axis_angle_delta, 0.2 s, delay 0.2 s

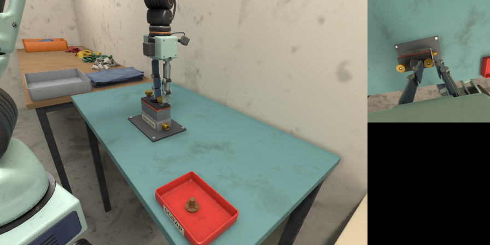R 485 22 987, 0 0 -100, -28 -96 0, 35. Base. Camera -9 -376 1220, 75 46 -47, 54 -84 3

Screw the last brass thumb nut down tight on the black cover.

position: 0.0 0.1 0.0; rotation: 0.00 0.00 -1.00 27.8; gripper: 2.1
base: 0.0 0.0 0.0
